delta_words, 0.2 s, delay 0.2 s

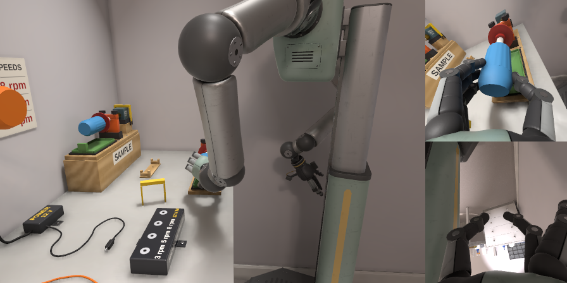R 479 524 1064, 62 78 -9, 30 -14 94, 25, tips 0 -22 145, 23 102 129, 0 21 146, -23 101 131. L -32 322 829, -15 26 95, 86 51 0, 50, tips 0 34 144, 23 -26 146, 0 -34 146, -23 -26 146. Base. Camera 1241, 0 27 96, 100 1 0

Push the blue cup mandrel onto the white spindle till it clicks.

R right 0 open 1t500500500i500499501m500501500r500502498 L right 1 away 6 tipaway 0 close 15t500460483i500522493m500526493r500524492 B500500500
